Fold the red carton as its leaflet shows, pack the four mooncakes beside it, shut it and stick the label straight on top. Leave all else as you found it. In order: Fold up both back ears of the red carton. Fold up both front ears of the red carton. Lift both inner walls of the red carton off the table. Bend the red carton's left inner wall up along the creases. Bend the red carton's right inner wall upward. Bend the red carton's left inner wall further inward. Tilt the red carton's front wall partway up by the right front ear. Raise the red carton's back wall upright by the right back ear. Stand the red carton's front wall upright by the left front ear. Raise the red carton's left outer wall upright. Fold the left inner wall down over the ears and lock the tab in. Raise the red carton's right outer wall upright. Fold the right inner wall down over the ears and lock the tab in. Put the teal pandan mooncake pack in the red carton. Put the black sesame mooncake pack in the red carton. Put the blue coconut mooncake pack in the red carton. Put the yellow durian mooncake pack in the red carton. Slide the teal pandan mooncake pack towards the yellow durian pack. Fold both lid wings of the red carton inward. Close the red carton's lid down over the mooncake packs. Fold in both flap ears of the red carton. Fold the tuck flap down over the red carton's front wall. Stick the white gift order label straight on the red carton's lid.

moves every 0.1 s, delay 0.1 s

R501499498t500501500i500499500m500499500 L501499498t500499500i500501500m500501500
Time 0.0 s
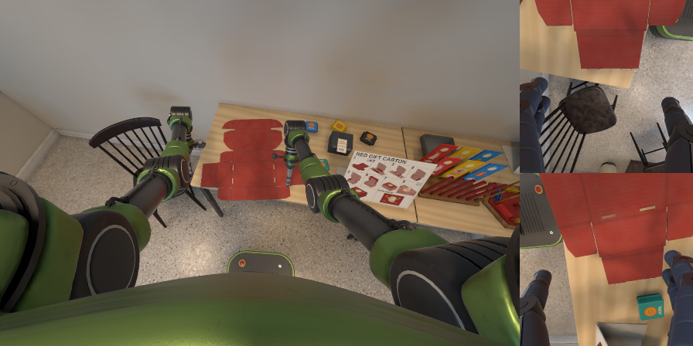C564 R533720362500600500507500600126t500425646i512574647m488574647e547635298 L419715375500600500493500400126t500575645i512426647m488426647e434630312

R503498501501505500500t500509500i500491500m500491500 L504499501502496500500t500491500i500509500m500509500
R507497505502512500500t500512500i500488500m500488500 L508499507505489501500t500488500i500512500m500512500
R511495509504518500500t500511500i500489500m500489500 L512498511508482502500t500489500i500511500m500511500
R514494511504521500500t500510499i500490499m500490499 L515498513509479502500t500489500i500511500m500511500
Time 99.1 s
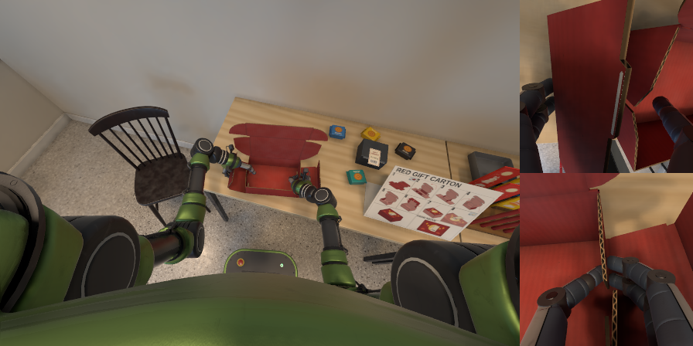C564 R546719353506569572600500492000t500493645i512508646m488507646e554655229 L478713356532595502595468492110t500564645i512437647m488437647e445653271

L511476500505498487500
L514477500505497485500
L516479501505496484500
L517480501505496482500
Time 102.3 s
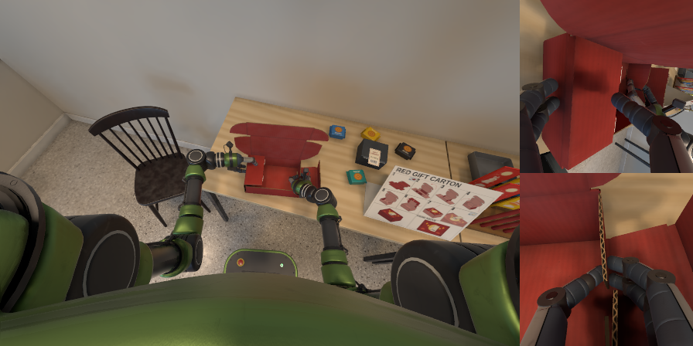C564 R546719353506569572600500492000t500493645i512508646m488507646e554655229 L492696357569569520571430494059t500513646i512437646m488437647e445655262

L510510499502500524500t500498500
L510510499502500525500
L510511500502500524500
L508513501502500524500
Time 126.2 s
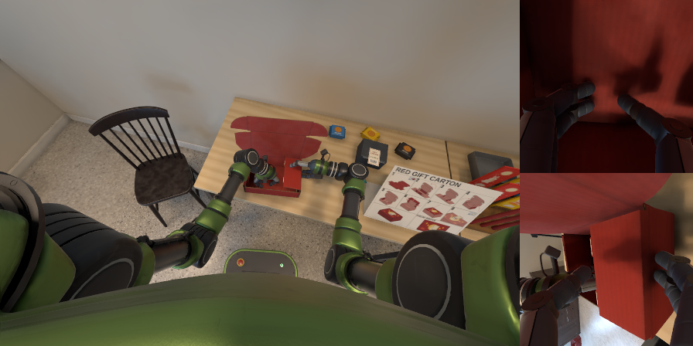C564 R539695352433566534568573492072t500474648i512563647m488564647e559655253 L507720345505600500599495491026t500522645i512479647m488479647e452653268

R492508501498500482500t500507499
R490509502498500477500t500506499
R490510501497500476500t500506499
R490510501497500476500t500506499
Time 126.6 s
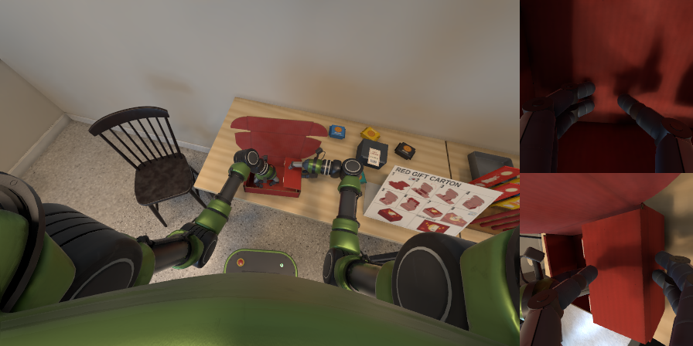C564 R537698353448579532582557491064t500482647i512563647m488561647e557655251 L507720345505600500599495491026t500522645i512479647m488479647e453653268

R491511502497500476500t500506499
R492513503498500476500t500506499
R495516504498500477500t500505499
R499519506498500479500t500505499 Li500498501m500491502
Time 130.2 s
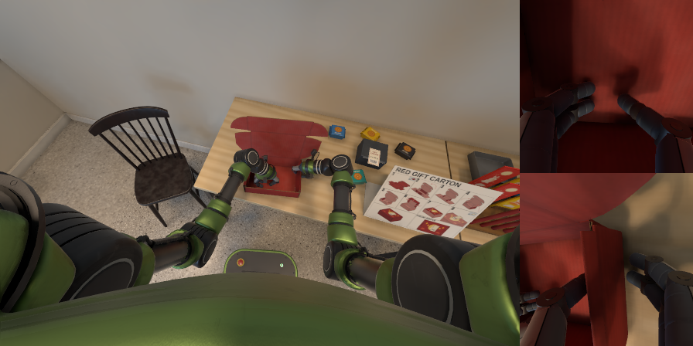C564 R545714357473592529595531490026t500489647i512534649m488531649e558654256 L507720345505600500599495491026t500522645i512479647m488479647e453653268

Rt500502498i500495500m500495500
Ri500495500m500495500
Rt500502499i500488497m500488497 L499506499
Rt500501500i500488498m500488498 L499502499
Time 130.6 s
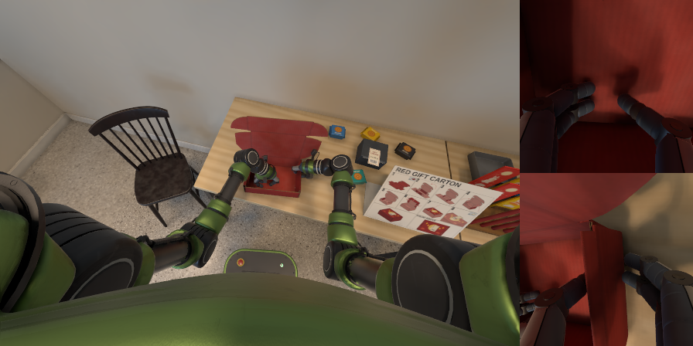C564 R545714357473592529594531490020t500489646i512528649m488525649e558654256 L507720345505600500599495491025t500522645i512479647m488479647e453653268

Ri500489498m500492498 L498495499
Ri500493499m500495498 L498488499m500489502
Ri500493499 L498479498500501498500i500500499
Rt500506498i500498499m500493498 L501471497500502495500i500502498m500503498
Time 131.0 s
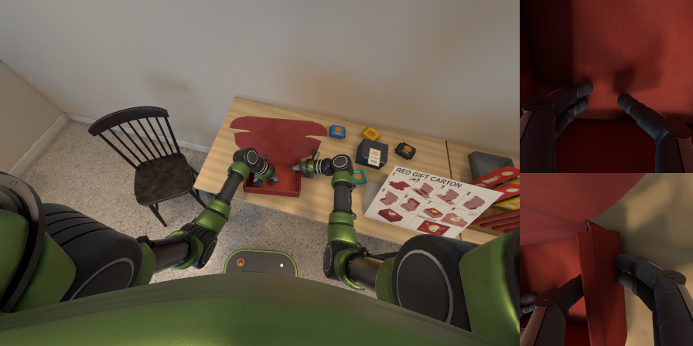C564 R545714356473592529594531490014t500488647i512518647m488520648e558654255 L506718344505600499599495491031t500522645i512476649m488470650e452653267

Rt500509496i500496498m500491497 L505468495500502490500m500509497
Rt500512494i500494497m500490497 L510470495500501484500i500502499
Rt500511495i500493497 L513472495499500480500m500506499
Ri500494498 L515474495499499478500
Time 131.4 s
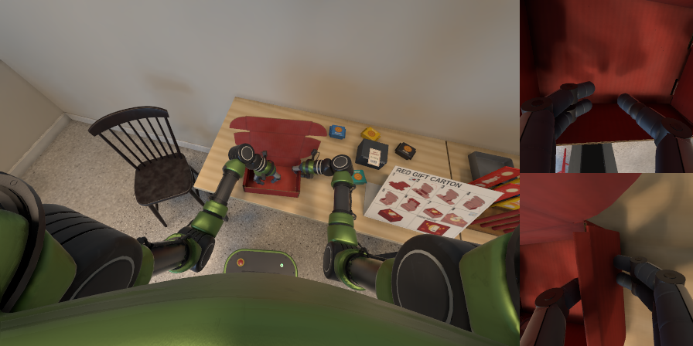C564 R545714356473592529594531490009t500491645i512516646m488518647e558654255 L509708343518598500598482489027t500522645i512479647m488477647e451654265

Rt500508497 L516476495499499477500m500502500
L517477495500499478500
L520479495500500479500
L525484494499500482500
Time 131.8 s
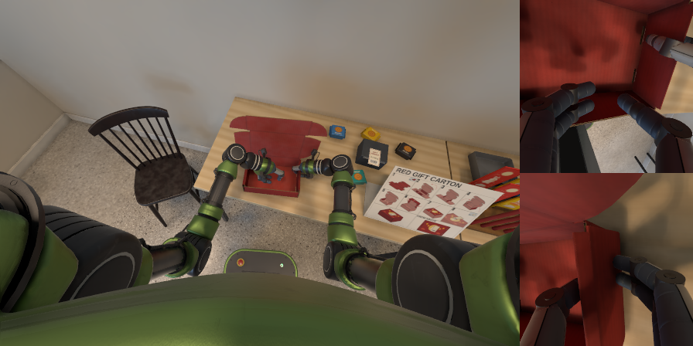C564 R545714356473592529595531490009t500491645i512516646m488517647e558654255 L515699341543590499590457490026t500522645i512479647m488479647e449654262

L531490494498501485500
L537494494497501489500
L540496494498501491500
L542498493498501492500
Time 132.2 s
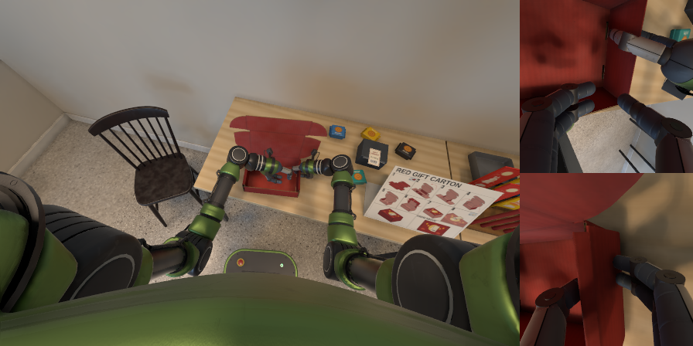C564 R545714356473592529595531490009t500491645i512516646m488517647e558654255 L527696340557582496581443491026t500522645i512479647m488479647e449654262

L543499493498501492500
L543499494497501492500
L536499495497501493500
L522499496
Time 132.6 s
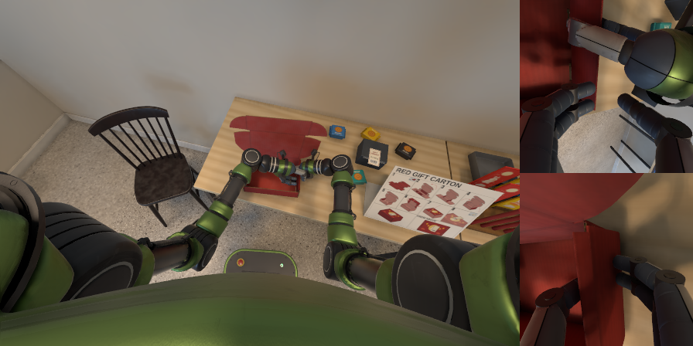C564 R545714356473592529595531490009t500491645i512516646m488517647e558654255 L542695338564576493576435491026t500522645i512479647m488479647e453654266

hold
hold
L499499499
hold
hold
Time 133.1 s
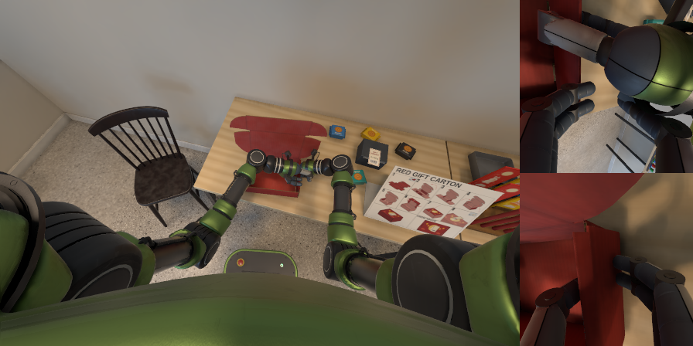C564 R545714356473592529595531490009t500491645i512516646m488517647e558654255 L545695337566574492574433492026t500522645i512479647m488479647e455653267

hold
L499499498
R500499498 L499498497
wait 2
L499499498
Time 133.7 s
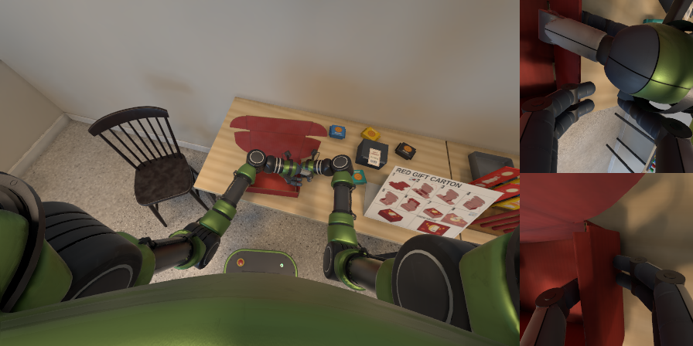C564 R545714356473592529595531490009t500491645i512516646m488517647e558654255 L545695336566574492574433492026t500522645i512479647m488479647e454653267

hold
hold
L498505500501501500500
L496511501501502500500
L496514501
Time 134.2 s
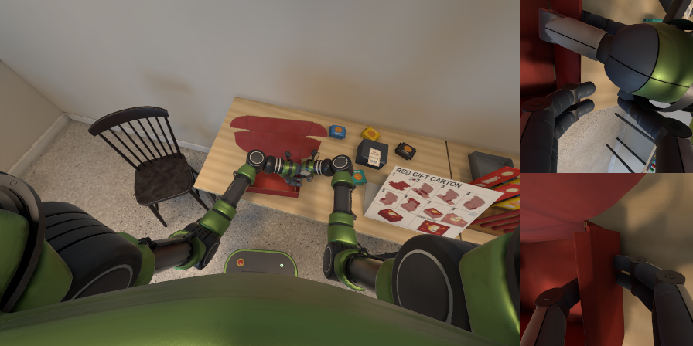C564 R545714356473592529595531490009t500491645i512516646m488517647e558654255 L545695336566574492574433492026t500522645i512479647m488479647e454653267

L497512501
R499498499 L497512499i500497501
L498513499m500494502
L498515499i500491503m500491503
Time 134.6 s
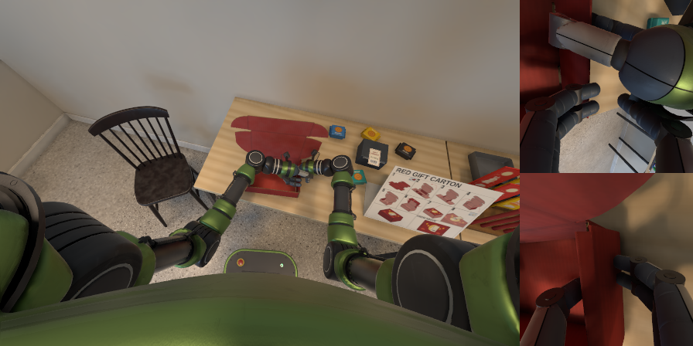C564 R545715356473592529595531490009t500491645i512516646m488518647e558654255 L544698337566574492574433490019t500522645i512486644m488486644e455653268

L499516499i500488504m500487504
Li500484506m500483506
Ri500492497 Li500479507m500479507
Li500475508m500475508
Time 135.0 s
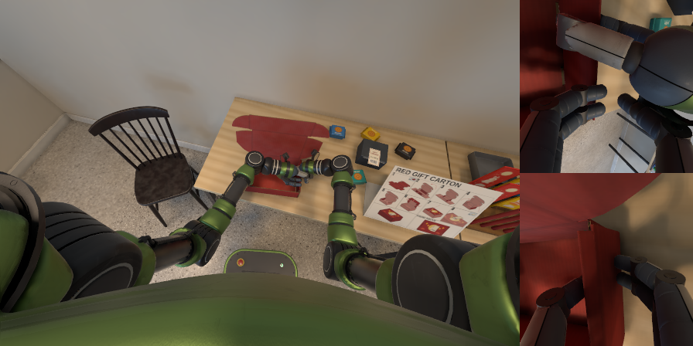C564 R545715357473592529595531490009t500492645i512517647m488518647e558654256 L544700338567574492573433490012t500522645i512492641m488493641e455653269

L500511498i500472508m500471508
Li500469508m500469508
Li500467508m500466508
Li500465508m500464508
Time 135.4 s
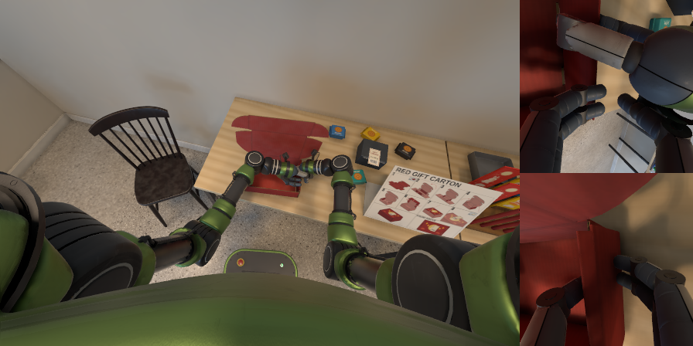C564 R545715357473592529595531490009t500492645i512516646m488518647e558654256 L544700338567574492573433490013t500522645i512491642m488491642e455653269

Li500464508m500463508
Li500462507m500461507
Li500461507m500460507
L501516498i500463505m500462504
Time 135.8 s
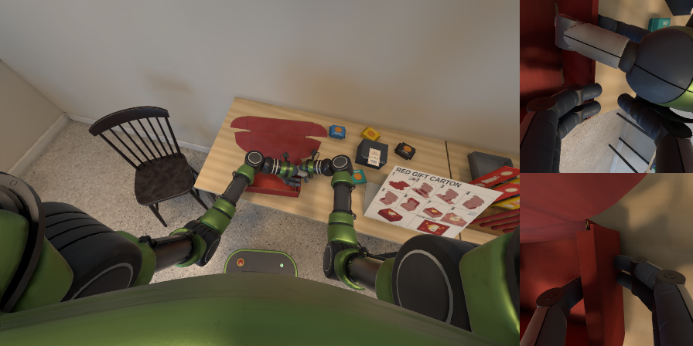C564 R545715357473592529595531490010t500491646i512516646m488518647e558654256 L544699338567574492573433490020t500522645i512485645m488485645e455653270

L500518498i500465504m500464503
L500521498m500464503
Li500465503
Lm500463503
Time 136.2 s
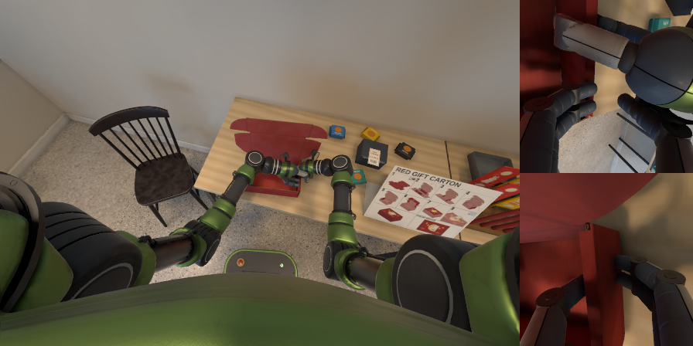C564 R545715357473592529595531490010t500490646i512516646m488518647e558654257 L544699338567574492573433490023t500522645i512481646m488481646e455653270

Li500464503m500462503
hold
Li500463504m500461503
Lm500460503
Li500462503
Rt500505498i500496499m500495499 L500519498
Rt500501500i500499500m500499500 L500516498m500459502
Rt500499500i500501500m500501500 L501512498i500461503
R500498500t500497500i500502500m500502500 L501509498m500459502
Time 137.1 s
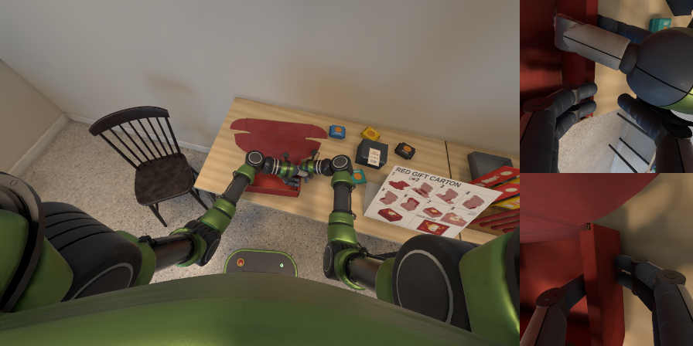C564 R545714357473592529595531490012t500489646i512517647m488519648e558654257 L544699338566574492574433490024t500522645i512481646m488481646e455653270

Rt500496499i500504499m500504499 L500507498
R501499501t500490499i500507500m500507499 L500506498
R501495501t500489499i500505500m500504499 L494503499i500469501
R501485501500501500500t500492500i500501501m500500499 L482498501i500472501m500469501
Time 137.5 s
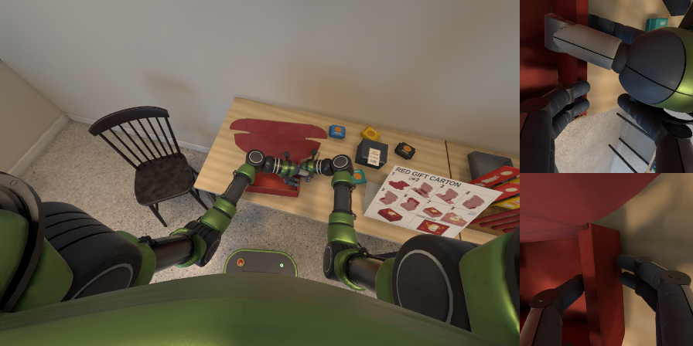C564 R545714357473592529594531490023t500483646i512522646m488524647e558654256 L544697338566574492574433490033t500522645i512472649m488472648e455653269

R500475501t500497500i500498500m500497500 L469493502499500500500i500475500m500473500
R500467500 L461485503i500495500m500495500
R500463498500501500500m500498500 L458476504i500523498m500525498
R501461498 L457476503i500528498m500531498
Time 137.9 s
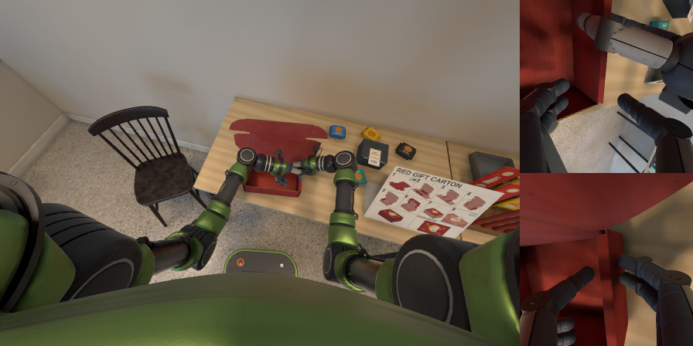C564 R545705356473592529594531489027t500477646i512521647m488522647e558655253 L535694338566574491574433491054t500522645i512452649m488449649e452654265

R501467498500501500500m500499500 L464480502i500523497m500524497
R500480500 L478488502m500513498
R500492500
hold
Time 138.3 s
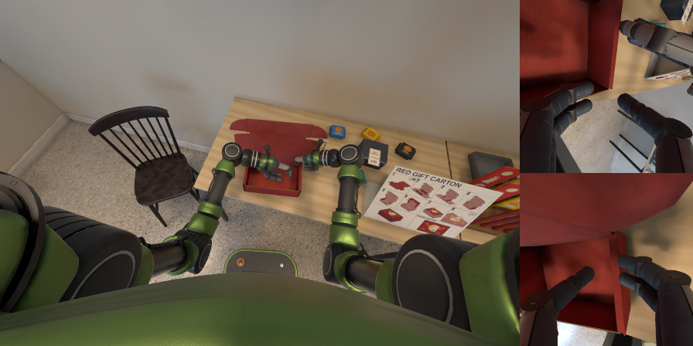C564 R546695356474592530594531488027t500477646i512521647m488521647e558655254 L524688340566574491574433491027t500522645i512478647m488477647e449654263

hold
hold
hold
R499500498
L500500498
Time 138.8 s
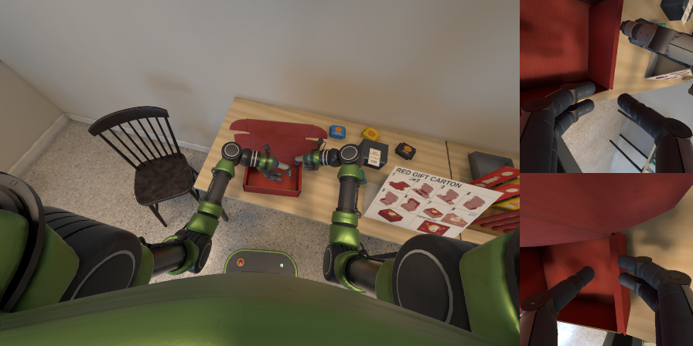C564 R546695356474592530594531488027t500477646i512521647m488521647e558655254 L524688340566574491574433491026t500522645i512479647m488479647e449654263

hold
hold
R494497480502504500500 L500482499t500508500i500492500m500492500
R489495461505507500500 L500465499t500517500i500484500m500484500
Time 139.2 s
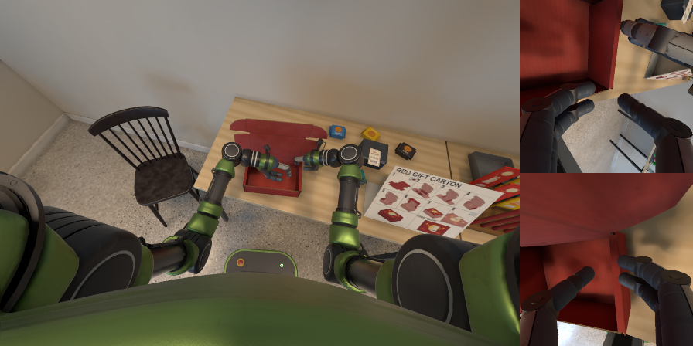C564 R546695356474592530594531488027t500477646i512521647m488521647e558655253 L524688339566574491574433491026t500522645i512479647m488479647e449654263

R485493445507510500500 L499450499t500524500i500476500m500476500
R484491442508511500500 L499450497t500527500i500473500m500473500
R484491443507511500500 L499464498t500521500i500478500m500478500
R484491444507511500500 Lt500513500
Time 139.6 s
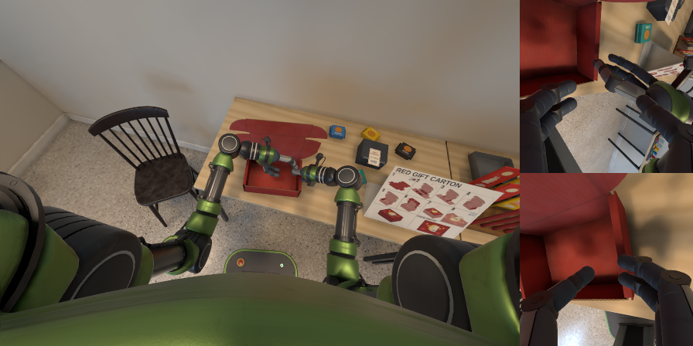C564 R541693339478589539592532479027t500477646i512521647m488521647e553655233 L524673339566574492574433490077t500548646i512453647m488454647e449654264

R484492445507510500500 L500495500
R485492447507510500500
R489494462505507500500
hold
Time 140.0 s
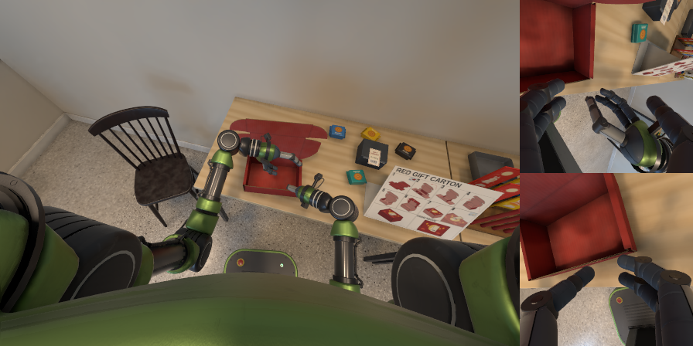C564 R536690321483586549589534471027t500477646i512521647m488521647e550648206 L524670340566574491574433491095t500557646i512444647m488445647e449654264

hold
hold
R500501500
hold
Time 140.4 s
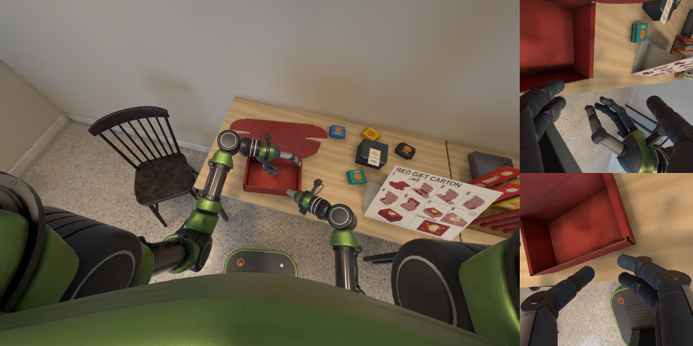C564 R535690319484585550589534469027t500477646i512521647m488521647e550645199 L524670340566574491574433491095t500557646i512444647m488444647e449654265

hold
B501496497
B504485487
B508469473
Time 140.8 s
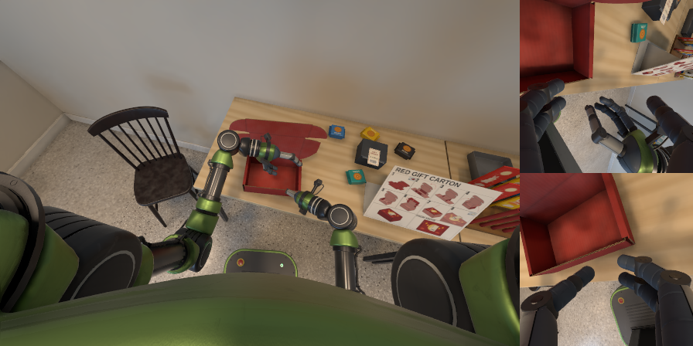C564 R536690319484585550589534470027t500477646i512521647m488521647e551645200 L524670340567574491573433491095t500557646i512444647m488444647e450654265

B512455460
B513447453
B514445452
B512450456
